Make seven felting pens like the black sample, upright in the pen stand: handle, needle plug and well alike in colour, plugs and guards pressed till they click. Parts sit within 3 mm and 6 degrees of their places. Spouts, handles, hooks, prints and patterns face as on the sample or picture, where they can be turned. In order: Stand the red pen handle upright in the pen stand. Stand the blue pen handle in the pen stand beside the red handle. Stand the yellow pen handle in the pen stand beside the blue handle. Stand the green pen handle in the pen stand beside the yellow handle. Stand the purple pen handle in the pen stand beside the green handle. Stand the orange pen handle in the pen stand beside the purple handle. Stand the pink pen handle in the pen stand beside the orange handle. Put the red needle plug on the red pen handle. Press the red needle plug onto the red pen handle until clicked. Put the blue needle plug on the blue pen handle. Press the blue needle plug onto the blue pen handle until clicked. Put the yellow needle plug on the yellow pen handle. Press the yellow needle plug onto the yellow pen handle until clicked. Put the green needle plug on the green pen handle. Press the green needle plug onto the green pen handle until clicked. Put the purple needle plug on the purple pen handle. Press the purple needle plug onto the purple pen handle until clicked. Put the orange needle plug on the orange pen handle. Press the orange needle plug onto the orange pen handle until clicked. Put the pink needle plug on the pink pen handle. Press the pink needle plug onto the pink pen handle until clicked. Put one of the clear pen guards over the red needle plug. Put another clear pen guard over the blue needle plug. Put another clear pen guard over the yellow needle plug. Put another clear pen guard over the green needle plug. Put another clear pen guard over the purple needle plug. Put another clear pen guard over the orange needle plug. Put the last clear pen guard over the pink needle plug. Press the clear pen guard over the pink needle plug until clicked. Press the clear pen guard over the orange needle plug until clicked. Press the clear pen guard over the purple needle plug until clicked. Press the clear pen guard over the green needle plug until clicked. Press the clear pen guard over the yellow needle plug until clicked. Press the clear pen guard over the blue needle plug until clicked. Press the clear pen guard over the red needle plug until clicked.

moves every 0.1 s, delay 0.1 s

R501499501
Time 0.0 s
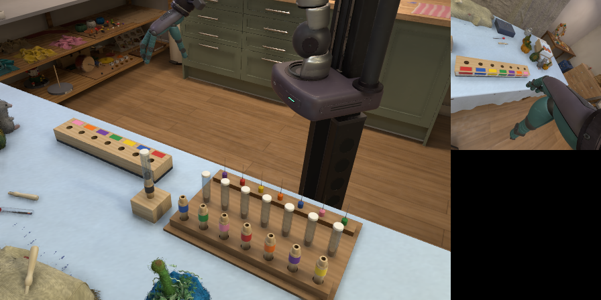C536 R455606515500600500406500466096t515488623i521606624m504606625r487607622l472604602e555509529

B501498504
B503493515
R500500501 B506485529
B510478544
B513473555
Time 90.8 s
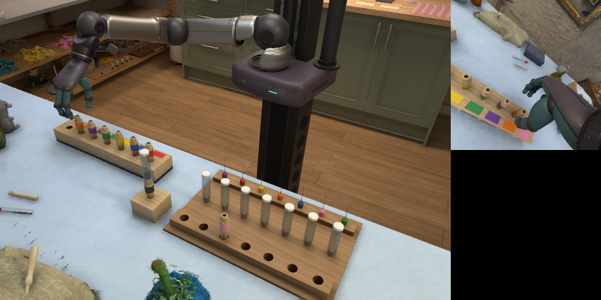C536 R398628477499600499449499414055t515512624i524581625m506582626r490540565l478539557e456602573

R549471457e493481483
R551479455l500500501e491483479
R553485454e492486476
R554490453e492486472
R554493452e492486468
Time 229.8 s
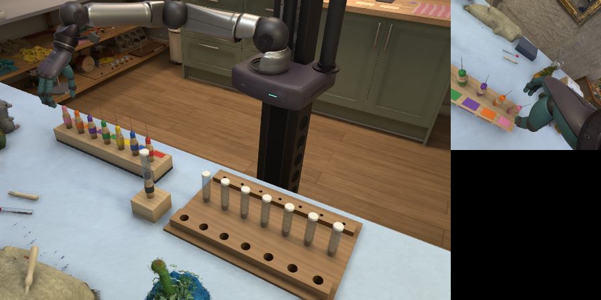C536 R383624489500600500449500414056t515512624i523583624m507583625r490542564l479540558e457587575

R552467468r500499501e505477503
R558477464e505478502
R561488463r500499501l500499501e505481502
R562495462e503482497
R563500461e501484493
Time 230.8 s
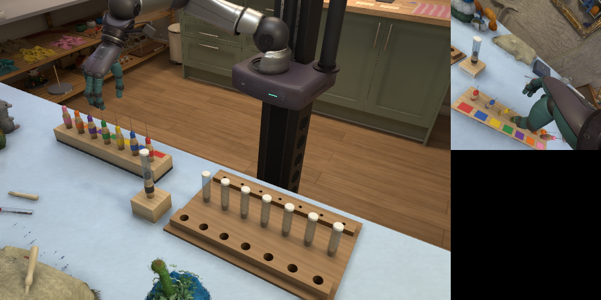C536 R430614459500600500449500414054t515513624i523581626m507581625r490540566l478539560e459571570

R563505461e497481468
R563505462e497482463
R563504462e497483459
R563504462e498484456
R563504462e500484451
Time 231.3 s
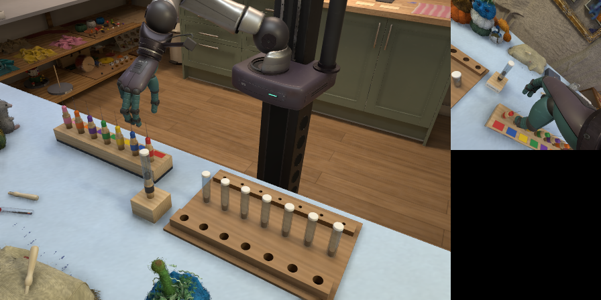C536 R456616443500600500449500414054t515513624i523581626m507581625r490540566l478539560e458564554

R563505461e502485448
R563504461e505486444
R563504462e508488441
R562504462e511490439
R562504462e514492438
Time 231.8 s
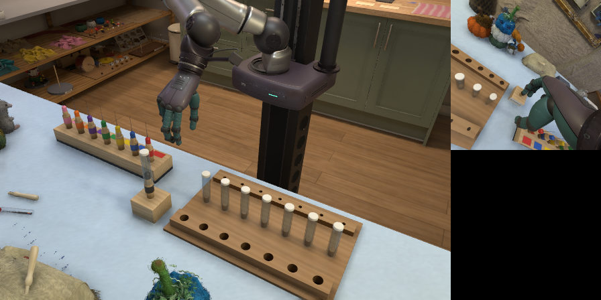C536 R481618427500600500449500414054t515513624i523581626m507581625r490540566l478539560e460558531

R562504462e518494437
R563504462e522497436
R563504462e525499437
R562504462e529501438
R562504462e533503439
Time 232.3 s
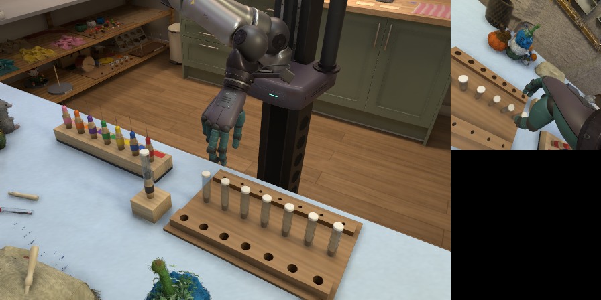C536 R507620410500600500449500414054t515513624i523581626m507581625r490540566l478539560e469556505

R562505463e536506441
R562505463e540508443
R562504463e543510446
R562505463e547512449
R561506463e549515452
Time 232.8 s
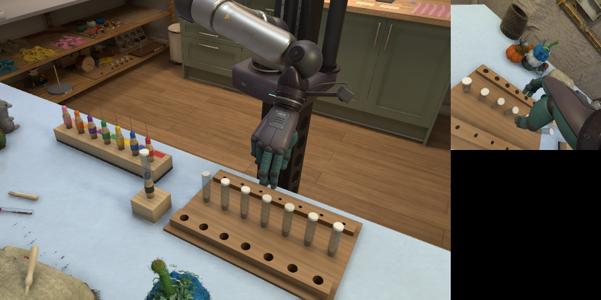C536 R533622394500600501449500414054t515513624i523581626m507581625r490540566l478539560e486560482

R560509464e551517455
R557511466e551518460
R547514473e544518468
R534516480e533517477
R519516489
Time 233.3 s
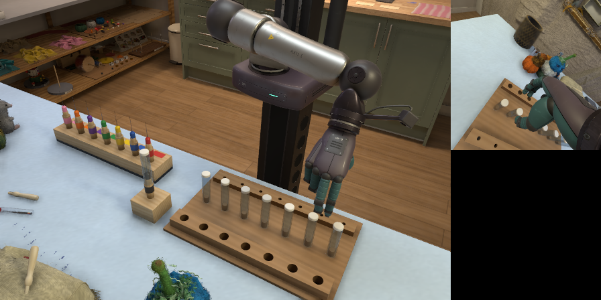C536 R554626381500600501449501414054t515513624i523581626m507581625r490540566l478539560e502565468

R509515496
R503511500
R500508501
hold
hold
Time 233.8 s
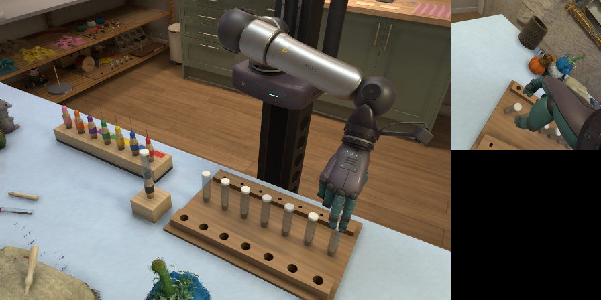C536 R559633378500600500449500414054t515513624i523581626m507581625r490540566l478539560e507569464

R500500502
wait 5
R499499502
hold
hold
R499499502
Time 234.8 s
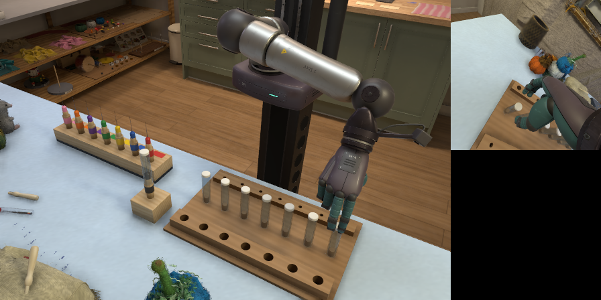C536 R559633378500600500449500414054t515513624i523581626m507581625r490540566l478539560e507569464

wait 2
R500505502t500505500i500495499m500495500e501499497
R500511501e501502496
R500520501t500505500i500495500e500506496
R500525501t500504500i500496500m500496500e501512495
R500525501t500504500i500496500m500496500e501512496
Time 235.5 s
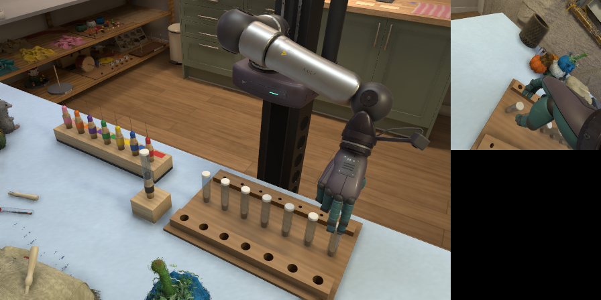C536 R559636378500600500449500414044t515517624i523576625m507577625r490540566l478539560e507569464

R500522502t500504500i500495500m500496500e501512496
R500517501t500504500i500496500m500496500
R500512502t500504500i500496500m500496500
R500507501t500504500i500496500m500496500
Rt500504500i500496500m500496500
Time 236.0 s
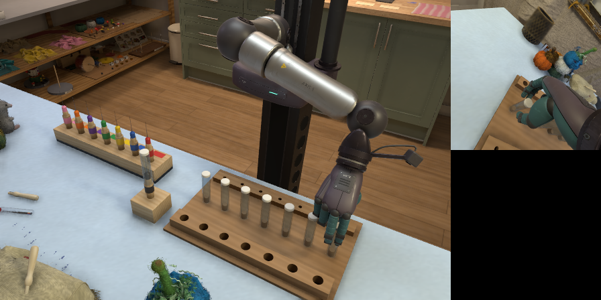C536 R559645378500600500449500414032t515523624i523569625m507571625r490540566l478539560e507574462

Rt500504500i500496500m500496500
Rt500504500i500496500m500496500
Rt500505500i500496500m500496500
R500498502t499505500i500496500m500496500
R500495502t499504500i500496500m500496500
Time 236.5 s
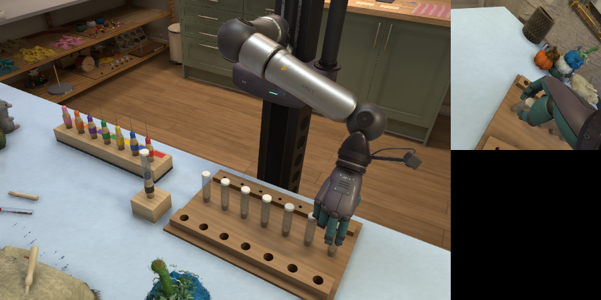C536 R559646378500600500449500414019t516530624i523563625m507564625r490540566l478539560e507574462

R500491502t500505500i500496500m500496500
R499486502t500500499i500495500m500501500
R499480502t500505498i500499499m500498499
R499471502t501512496i499496498m499495498r500501498l501501498e499489504
R498461502t502516496i499495498m499494498r500500497l501501497e498485506
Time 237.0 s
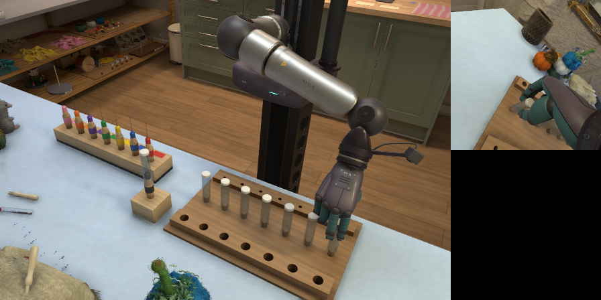C536 R559642378500600500449500414015t515531624i524560625m507562625r490540566l478539560e507571463

R492450506t502514496e493480510
R484444512t501512497m500494498r500500497l501500497
R472446520i498493498r500500497
R461454527m500493497l500500498e467471531
R452466533r499500497l500500498e459476537
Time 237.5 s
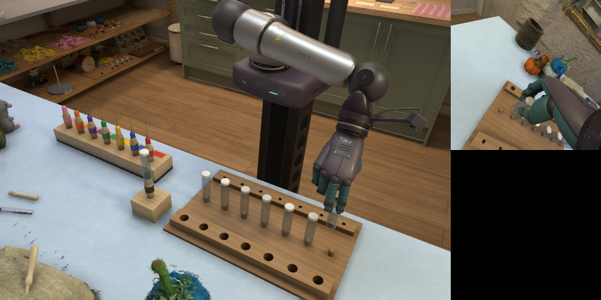C536 R553622382500600500449500414013t515533624i523560625m506562625r491540561l479539555e500560471

R447475537t501513496l500500498e455481541
R444482538t501514495i499493497r500501497l500501498e455483545
R443485539t501515495i499492497m500493497l500501498e457486548
R443486539r500501498e460488551
R443486539r499501499l500501499e463490553
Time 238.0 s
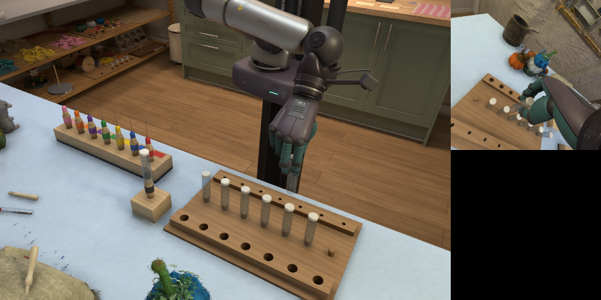C536 R530613396500600500449500414013t515533624i523560625m506562625r490541557l479540552e481553490

R443486540500500500500l500501499e465492555
R443486540e468494557
R443486540r500502499e472496558
R443487539e475499559
R443487539e478502559
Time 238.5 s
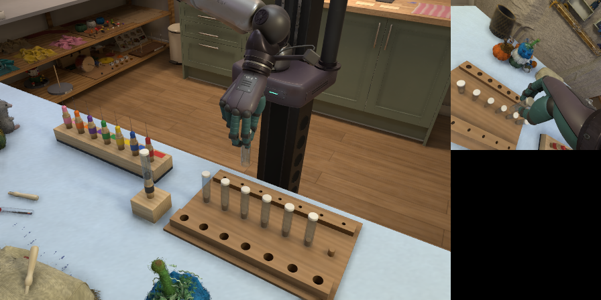C536 R509608410500600500449500414013t515533624i523560625m506562625r490542556l478541551e470550509

R443487539e480505559
R443486539e483507558
R444486539e487508557
R444486539499500501500e490511555
R444487539e492513553
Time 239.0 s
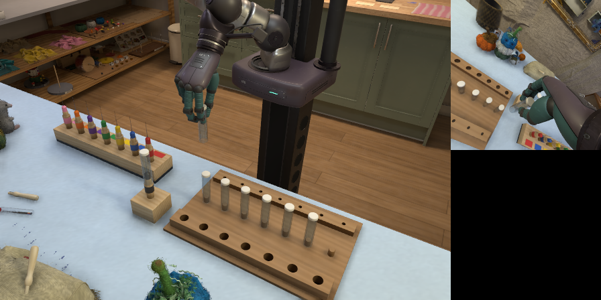C536 R483602427500600500449500414013t515533624i523560625m506562625r490543556l478542551e461553537

R443488539e494515551
R443489538e496516547
R445492537e497517543
R449495535e498518537
R459501529
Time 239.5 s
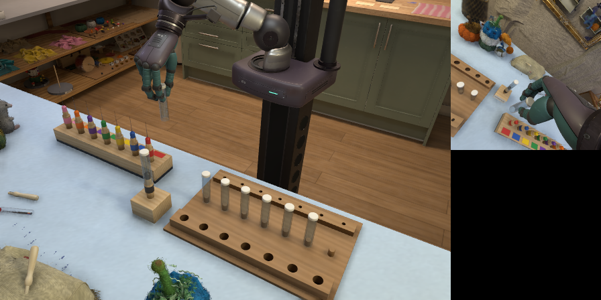C536 R462598441499600499449498414013t515533624i523560625m506562625r490543556l478542551e459558554

R470507522
R483511512
R493512506
R499511502
R501507501
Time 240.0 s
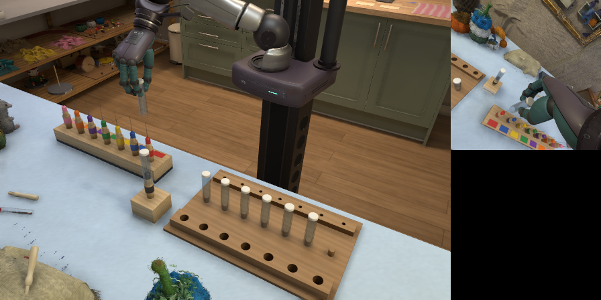C536 R449601449499600499449499414013t515533624i523560625m506562625r490543556l478542551e459563563

R501504501
R501502501
hold
hold
hold
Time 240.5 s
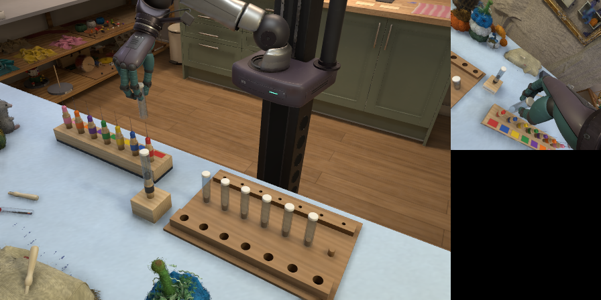C536 R449603449499600499449499414013t515533624i523560625m506562625r490543556l478542551e459564563

hold
hold
R502500500
Rt500514496
hold
R502499500
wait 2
R502505500t502515495m500492496
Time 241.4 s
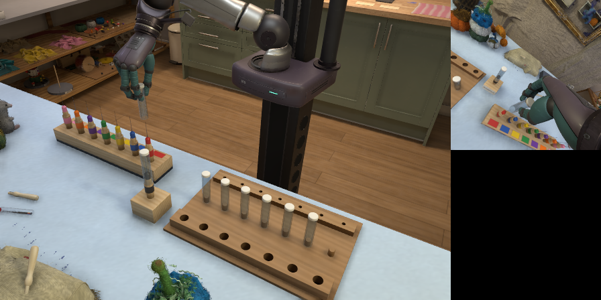C536 R450603449499600499449499414013t514533624i523559625m506562625r490543556l478542551e459564563

R502511500e497507500
R502520500t502516495i499492497e496511501
R502526500e495514501
R501529501t502517494
R501529501i498492497
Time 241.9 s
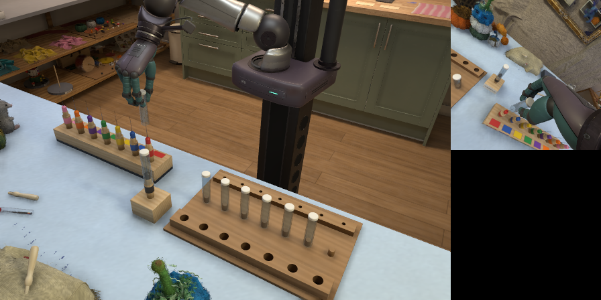C536 R450609449499600499449499414013t514533624i524559625m507561625r490543556l478542551e457567563

R501526501
R501522501
R501518501
R501515500e497509500
R501514500
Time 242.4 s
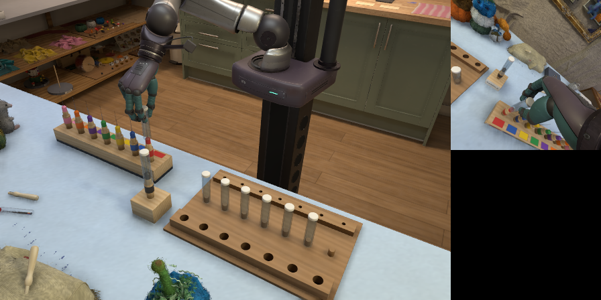C536 R450620449499600499449499414013t514533624i523559625m507561625r490543556l478542551e456571563

R501513500
R501512501
R501510501
hold
R501503501
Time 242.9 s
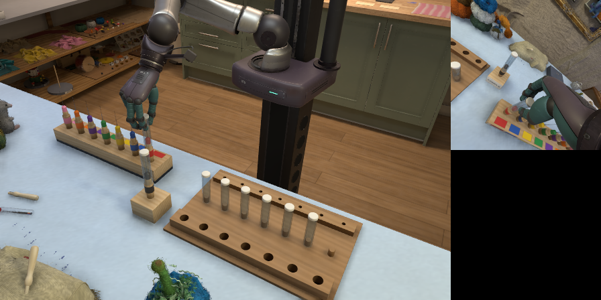C536 R450625449499600499449499414013t514533624i523559625m507561625r490543556l478542551e456573563

hold
hold
hold
Rt501509498i499496499m500496499
R501498500t500500499i500499500m500499500
Rt500498500i500502500m500502500
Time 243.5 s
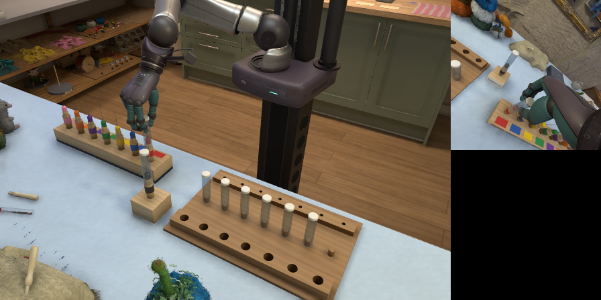C536 R450625449499600499449499414014t514532624i523560625m507562625r490543556l478542551e456573563

Rt500496500i500504500m500504500
Rt500490500i500512500m500511500r500499502l500499501
R502498500t501481500i500521500m500520500r500500504l501497503
R506496498t501485500i500516500m500514500r500499504l501498505
R512494493r500498506
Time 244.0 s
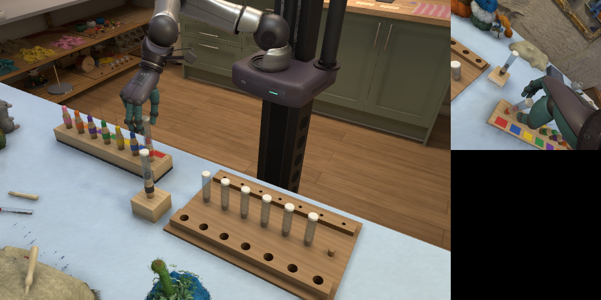C536 R450625449499600499449499414049t515515624i524579625m507580625r490542559l479539554e456573563

R524493486r500498505l500500502e498493482
R535494478r500499504l500500502e497490472
R546495471e497488460
R553497466r500500502l500500502e497487453
R557499464e499487447
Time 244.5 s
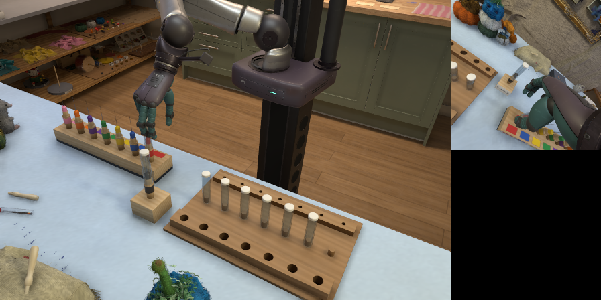C536 R462623441499600499449499414053t515512624i524581625m507581625r490541565l478539557e455569555

R558499463l501500502e502488443
R558500463e506488440
R558500463e509491438
R558500463e512493437
R557501463500500500500e515495437
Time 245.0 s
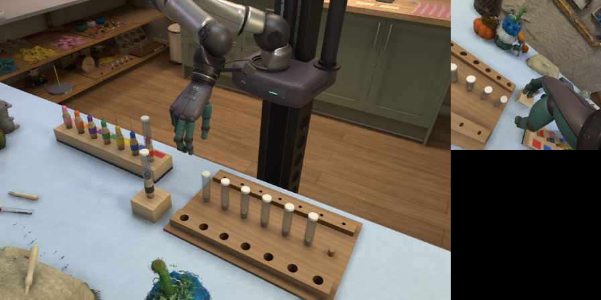C536 R488623424499600499449499414053t515512624i524581625m507581625r490540566l479539559e457564527

R557501463e519496437
R557501463e523497438
R558501464500500500500e527499439
R558501464e531500440
R558501464e534502442
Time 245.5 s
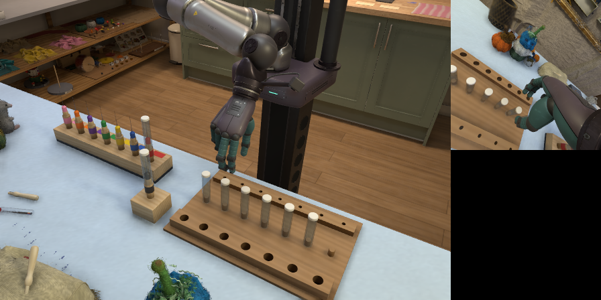C536 R509624410499600499449499414053t515512624i524581625m507581625r490540566l479539559e464563506

R557501464e537504445
R557502464500500499500e540506447
R557503464e542508450
R555505465e544510453
R551508468500500500500e543512458
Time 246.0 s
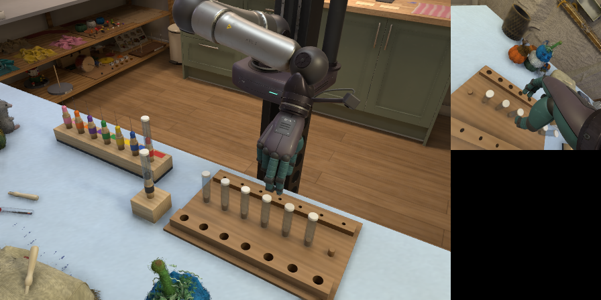C536 R535625393500600500449500414053t515512624i524581625m507581625r490540566l479539559e483565480

R541512475e536513467
R530514482
R517515490
R508514496
R503511500
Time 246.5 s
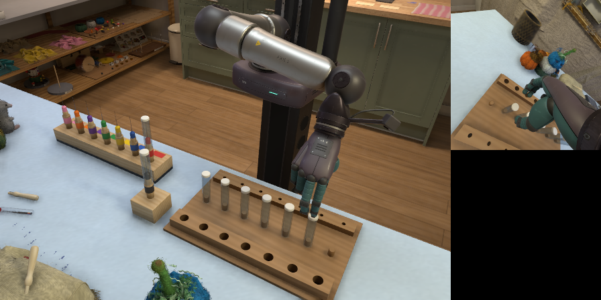C536 R547630385500600500449500414053t515512624i524581625m507581625r490540566l479539559e493569471

R501508501
hold
hold
R500500502
hold
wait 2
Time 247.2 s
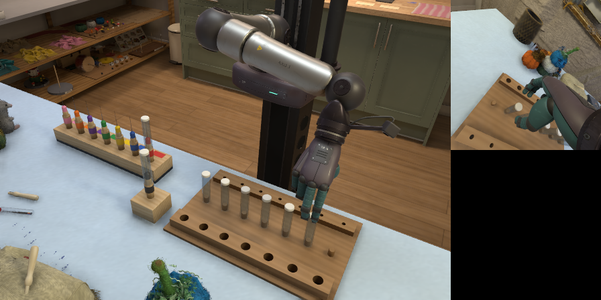C536 R547633385500600500449500414053t515512624i524581625m507581625r490540566l479539559e494570470

hold
hold
R498498502
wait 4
R500505501t500505500i500495500m500495500
R500512501
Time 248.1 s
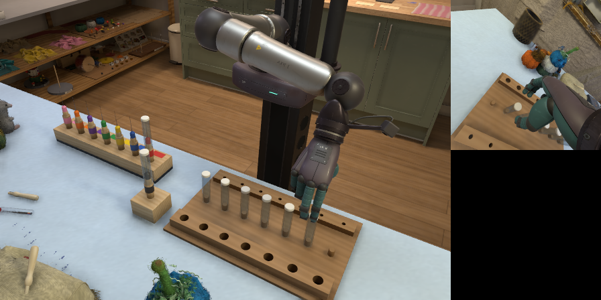C536 R547633385500600500449500414053t515512624i524581625m507581625r490540566l479539559e494570470

R499520501t500505500i500495500m500495500e499513496
R499525502t500504500i500495500m500495500
R499525502t500504500i500495500m500495500
R500523502t500504500i500495500m500495500
R500517501t500504500i500495500m500495500
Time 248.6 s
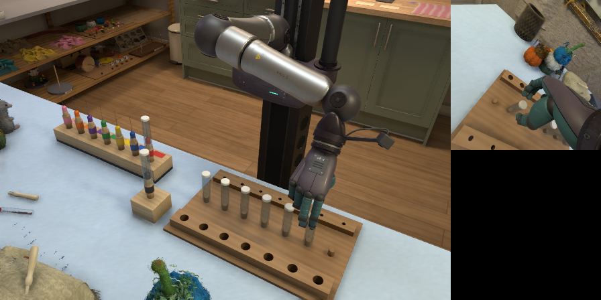C536 R547642385500600500449500414037t515520624i524572625m507572625r490540566l479539559e493575469

R500513502t500504500i500495500m500495500
Rt500504500i500495500m500495500
Rt500504500i500495500m500495500
R500500501t500504500i500495500m500495500
Rt500504500i500495500m500495500
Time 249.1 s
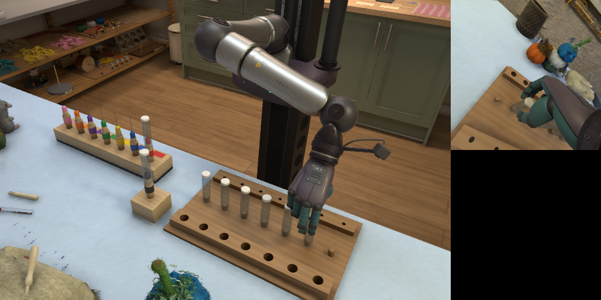C536 R547646385500600500449500414024t515525624i524564625m507564625r490540566l479539559e493576468

Rt500504500i500495500m500495500
Rt500505500i500495500m500495500
R500495502t500505500i500495500m500495500
R500491502t500503499i500498499m500499499
R500485502t500511497i499496498m499496498r500500498l500500499e499496502
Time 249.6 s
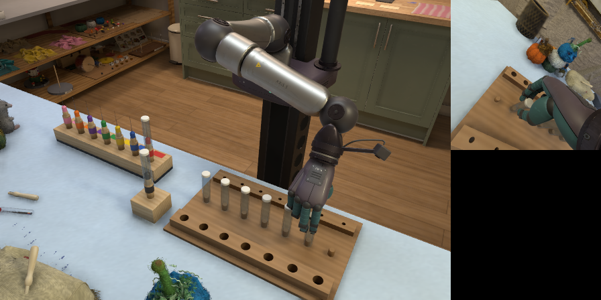C536 R547646385500600500449500414015t515529625i524559626m507559626r490540566l479539559e494576468

R500480501t501518494i498493497m499493496r500500497l500500497e499495502
R499471501t502519494i498492497m499492496l501500497e499490504
R498461502i498490497m500491496r500500497e499484506
R492450507r500500497l501501498e494477512
R484444512l500500498e488473518
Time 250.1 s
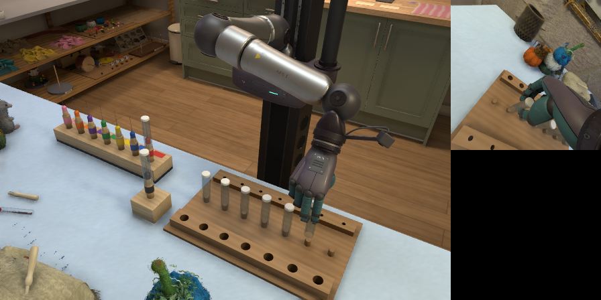C536 R546635385500600500449500414013t515531624i523559625m506558625r490540563l479539556e493570470

R471447520t501518494r500500497l500500498e478472527
R461454527l500500498e470475535
R452466533e463480542
R447475537r500501497l500501498e461485547
R445482538e461489550
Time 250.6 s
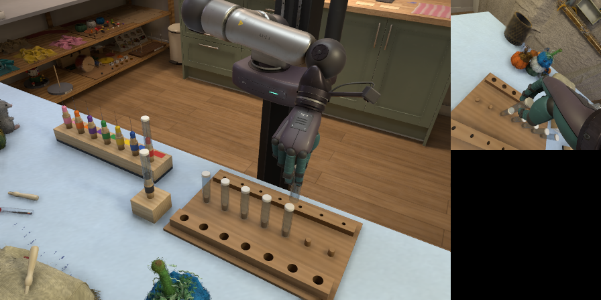C536 R533617394500600500449500414013t515531624i523558626m507558625r490540559l479540553e480560485

R444485539e462492553
R444486539e465495555
R443486539r499501499l500501499e468497557
R443486539e471499558
R443486539e474501559
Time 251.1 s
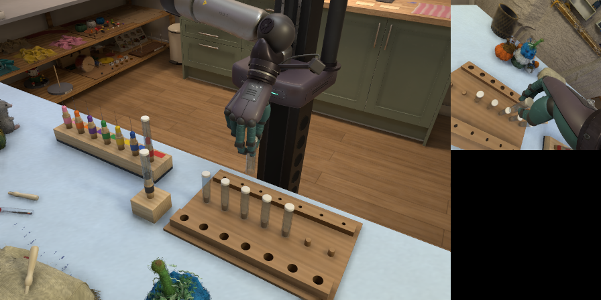C536 R509611409500600500449500414013t515531624i523558626m507558625r490542557l478541551e466558508

R443486539r500502499l500501500e477503560
R443486539e481505560
R443486539499500501500e484508559
R444486539e488509558
R444487539e491510556
